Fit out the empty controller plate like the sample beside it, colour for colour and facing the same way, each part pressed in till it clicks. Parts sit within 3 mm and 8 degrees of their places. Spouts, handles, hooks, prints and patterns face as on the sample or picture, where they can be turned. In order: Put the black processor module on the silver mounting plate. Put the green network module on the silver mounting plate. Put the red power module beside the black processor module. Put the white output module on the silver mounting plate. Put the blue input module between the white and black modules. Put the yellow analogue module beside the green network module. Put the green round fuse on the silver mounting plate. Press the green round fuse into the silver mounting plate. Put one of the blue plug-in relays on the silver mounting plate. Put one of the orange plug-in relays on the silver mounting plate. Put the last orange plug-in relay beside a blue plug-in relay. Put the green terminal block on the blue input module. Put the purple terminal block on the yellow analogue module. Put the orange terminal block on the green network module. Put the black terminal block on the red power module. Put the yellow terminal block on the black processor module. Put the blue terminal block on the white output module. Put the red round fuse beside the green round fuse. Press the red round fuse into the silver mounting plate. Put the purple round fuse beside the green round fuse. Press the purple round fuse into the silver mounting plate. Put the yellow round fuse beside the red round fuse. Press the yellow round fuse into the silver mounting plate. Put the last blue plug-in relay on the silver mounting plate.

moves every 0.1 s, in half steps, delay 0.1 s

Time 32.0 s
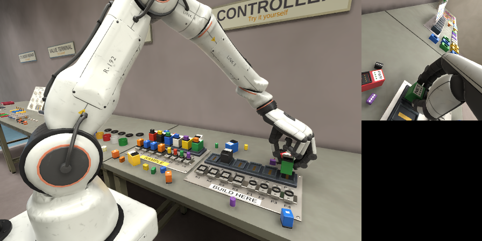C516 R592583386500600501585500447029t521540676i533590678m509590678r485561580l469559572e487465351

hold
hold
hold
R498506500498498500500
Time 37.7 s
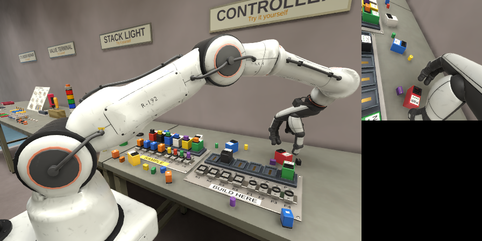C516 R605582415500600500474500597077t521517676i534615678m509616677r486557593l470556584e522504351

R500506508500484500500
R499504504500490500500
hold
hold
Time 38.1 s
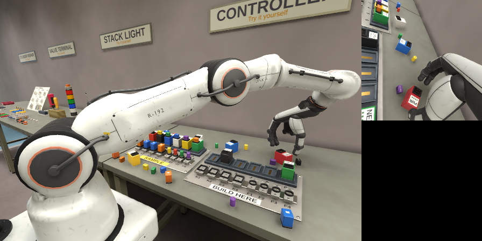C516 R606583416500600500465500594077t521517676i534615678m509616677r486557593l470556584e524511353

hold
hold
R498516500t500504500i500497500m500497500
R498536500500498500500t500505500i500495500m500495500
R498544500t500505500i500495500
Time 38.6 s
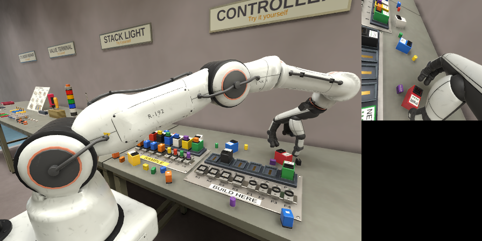C516 R605587416500600500465500594071t521520676i534613678m509613678r486557593l470556584e525513353

R498534500t500504500i500495500m500496500
R499522498t500504500i500495500m500496500
R498510500t500504500i500495500m500496500
Rt500504500i500495500m500496500
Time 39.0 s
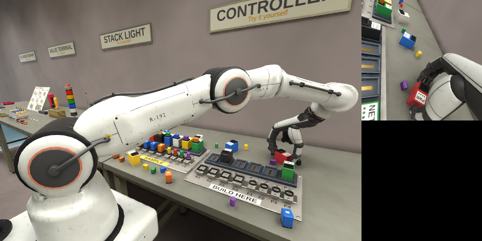C516 R606593416500600500465500594062t521524676i534607678m509608677r486557593l470556584e526515353

R498498500t500504500i500495500m500496500
Rt500504500i500495500m500496500
Rt500499500i500501500m500496500
Rt501504500i500498500m500499500
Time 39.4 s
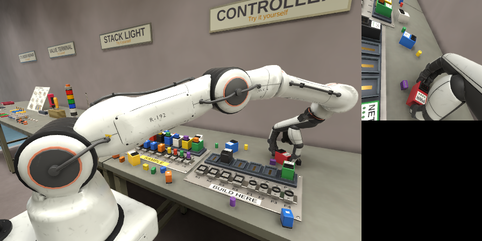C516 R606593416500600500465500594055t521527677i534603678m509604678r486557593l470556584e526516353

R496494499500502500500t501517497i499492498m500494498r500501497l500500498
R494482499500506500500t502529494i499486497m500489497r500500496l501500496
R494466501500510500500t502531493i498484497m499487496r500500496l501501496
R492462500500518500500t503531493i498483497m499485496r500500496l501501496
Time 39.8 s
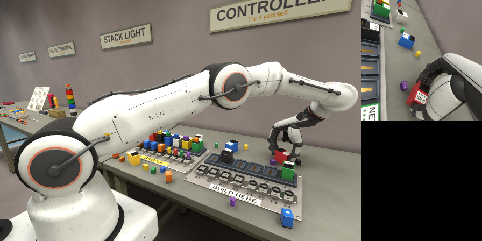C516 R605591416500600500468500595052t521529676i534602678m509603677r486557590l470556581e525513353

R489466502500524500500t503531492r500501496l501501497
R487472501500528498500r500501496l500501497
R485476501500530498500r500501496l500501497
R486482499500530500500
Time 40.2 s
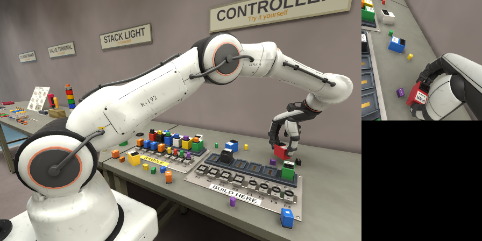C516 R603585417500600500486500599051t521530676i533602678m509602678r486558585l470557577e520499351

R486488499500530500500r500501496l500501497
R485492501500530498500
R485492501500530498500
R485492501500530498500r499502498l500501498
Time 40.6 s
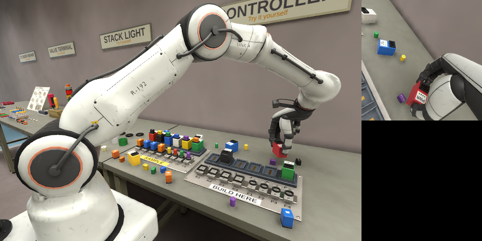C516 R601583417500600500510500600051t521530676i533602678m509602678r486559581l469559574e512487349

R485492501500532498500
R484490500500534498500
R484490500500534500500
R483492502500534500500
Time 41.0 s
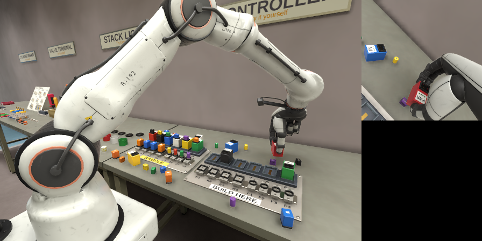C516 R597582417500600501538500593051t521530676i533602678m509602678r486560579l469560572e503476348

R483492502500534498500
R483492502499536498500
R484490500498538500500
R483492502498536500500
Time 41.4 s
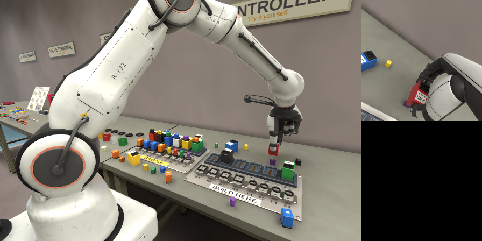C516 R595581417500600501559500581051t521530676i533602678m509602678r486560579l469560572e497471348

R484492500498536500500
R483492502498534500500
R484492500498530500500
R484494500498528500500
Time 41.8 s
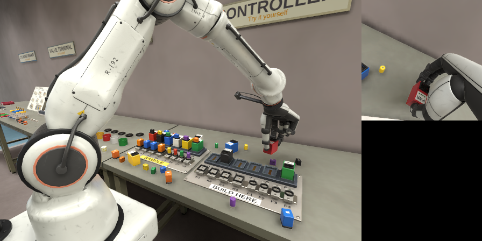C516 R591580418500600500580500560051t521530676i533602678m509602678r486560579l469560572e489466349

R485494501498530500500
R485494503498530500500
R485494501498530500500
R486492499498530500500
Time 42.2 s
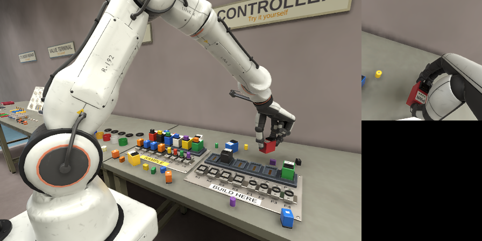C516 R588579418500600501590500543051t521530676i533602678m509602678r486560579l469560572e486464350

R484492498498532500500
R484494500498536500500
R481492502498538500500
R482490500498538500500
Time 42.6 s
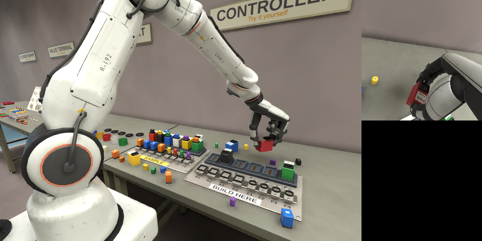C516 R585578418500600501598500518051t521530676i533602678m509602678r486560579l469560572e482463352

R482490500498538500500
R482492500498538500500
R482494500498538501500
R482494500498536501500
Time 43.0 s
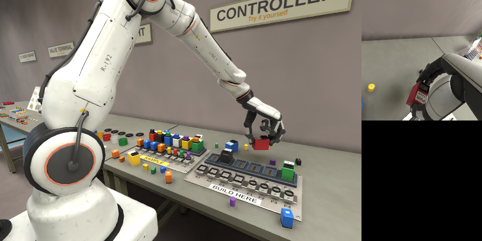C516 R581576418501600501599500486051t521530676i533602678m509602678r486560579l469560572e480464356

R481494502498536501500
R480494499498536501500
R479494501498536501500
R480492499498536501500
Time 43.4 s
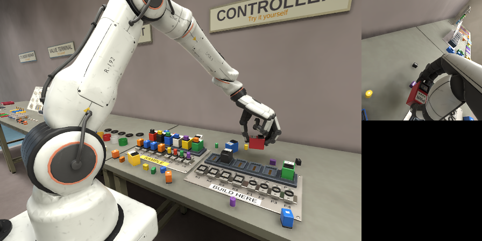C516 R577575419501600501592500460051t521530676i533602678m509602678r486560579l469560572e480465361

R479494501498536501500
R479494501500536500500
R477494501500536502500
R477494501500536502500
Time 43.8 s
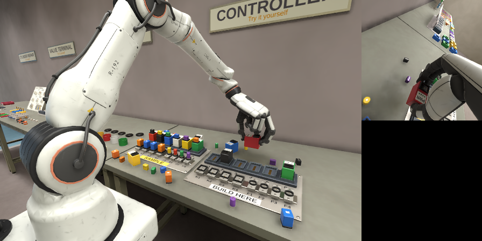C516 R572574419501600501577500436051t521530676i533602678m509602678r486560579l469560572e480468365

R477494501498536501500t502531492m500485495r500501500
R475494500498538501500
R475494500500536502500
R475494500500536502500
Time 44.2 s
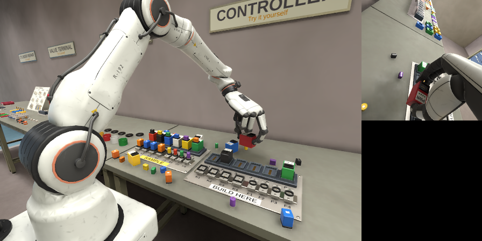C516 R567573420501600500557499418051t521530676i534602678m509602678r486561579l469560572e482472370

R475494502500538502500
R473494502500538502500
R471496501500538502500
R471498501500538502500
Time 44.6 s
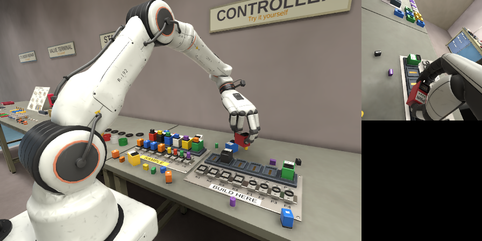C516 R562572420501600500534499406051t521530676i534602678m509603678r486561579l469560572e484475373

R471500501499538504500
R471500501501538502500
R469500501501538502500
R467498500500538502500
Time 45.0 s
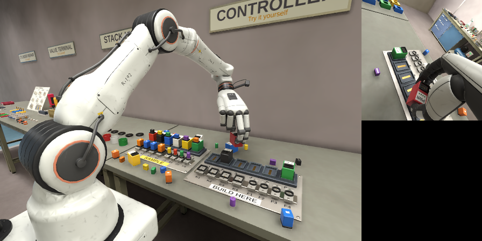C516 R555572421501600500502500400051t521530676i534602678m509603678r486561579l469560572e486480377

R465500502500536502500
R462500503501538502500
R458498502501538502500
R456498502500538502500
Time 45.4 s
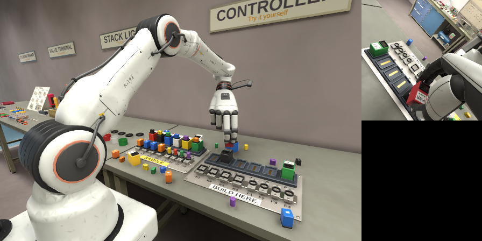C516 R547572422501600500473500404051t521530676i534602678m509603678r486561579l469560572e488482378

R452502501500536502500
R448506502501536502500
R454526501501530502500
R467552500501520502500
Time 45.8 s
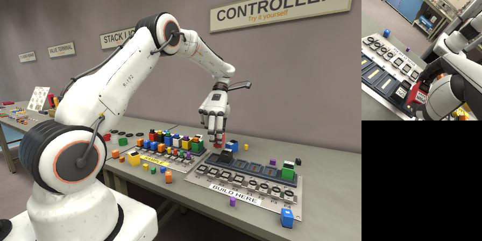C516 R537574423501600500449500414051t521530676i534602678m509603678r486561579l469560572e487481377

R482556500500510502500
R490540500
R494520499502502500500
hold
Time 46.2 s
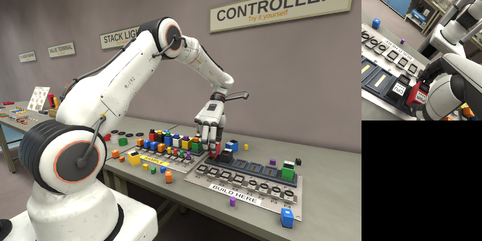C516 R534584423500600499444499417051t521530676i534602678m509603678r486561580l469560572e488484379

hold
hold
R500508500500500502500
R502518500497502503500
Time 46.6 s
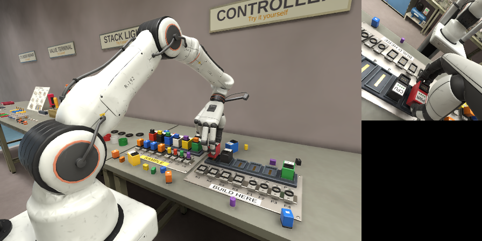C516 R534585423500600500444499417051t521530676i534602678m509603678r486561579l469560572e488484379

R502526499
R501530496
R497532497
R495538497
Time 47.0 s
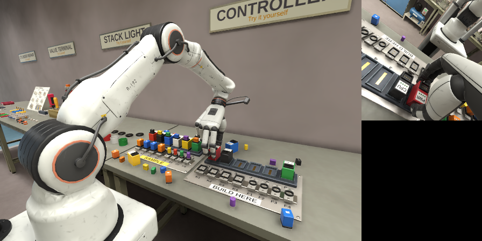C516 R535588423499600499443498418051t521530676i534602678m509602677r486561580l469560572e490486380

R495538497
hold
hold
R497518497t501516498i499492499m499493499
R497508497t500501500i500500501m500499500
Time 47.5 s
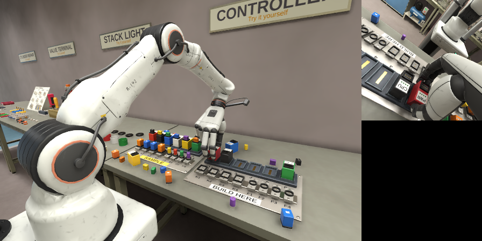C516 R534589423499600499443499418051t521529676i534601678m509602676r486561580l469560572e490487380

R499504498t500499500i500501500m500501500
R499500498t500499500i500501500m500501500
Rt500499500i500502500m500502500
R499492498t500498500i500503500m500502500
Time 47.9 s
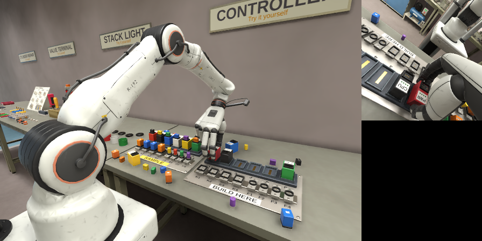C516 R534590423498600498443498418056t521526676i534604679m509604677r486561580l469560572e490487380

R498474500500498500500t500493500i500509500m500508501r500497504l501498504
R497452503500492500500t500493500i500508499m500507501r500496505
R494442515500484500500t501496500r500498508l501497508
R492446523500474500500t501500500r500499505l500499505
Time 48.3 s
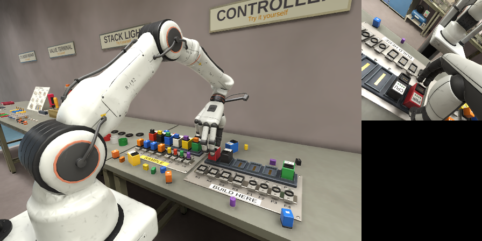C516 R534581424498600499449498414071t521520676i534612678m509612678r486557585l469557577e487484380

R491466531500468500500r500500503l500499503
R490486533500464498500r500500503l501500502
R492498535499462498500r500500503l501500502
R490500535500464498500r500500503l501500502
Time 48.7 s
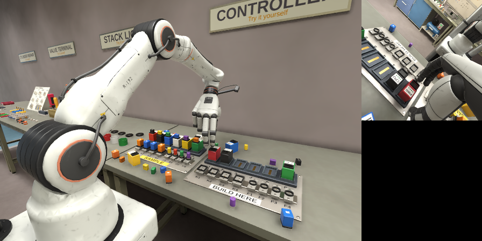C516 R532576432499600498473498404070t521521676i534613678m509612678r486557590l470556582e483484383

R490500535500464500500r500500503l500500503
R490498533500462500500
R492498535502462499500r500500502
R490498533502464499500l501499501
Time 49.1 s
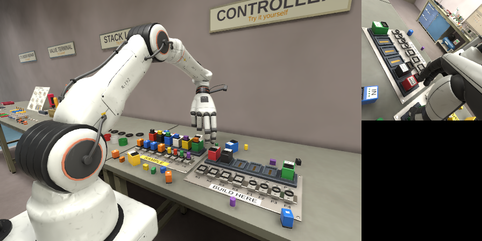C516 R530577440500600498501498400070t521521676i534613678m509612678r486557593l469556584e478484386

R490498533500464498500
R492498533500464498500
R492498535502462500500
R490500535502464500500
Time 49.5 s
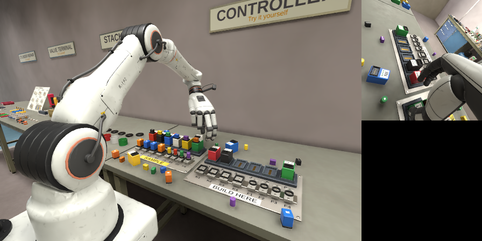C516 R528577447500600498529498404070t521521676i534613678m509612678r486557594l470555585e473484388

R490500533502464499500
R492498533502464499500
R490496533502464500500
R492498533502464500500
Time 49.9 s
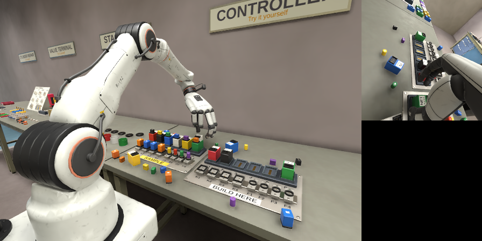C516 R526577454500600499551499414070t521521676i534613678m509612678r486557594l470555585e470483389

R492500533502462500500
R492500533502462499500
R490502533502464499500
R490508533502464500500
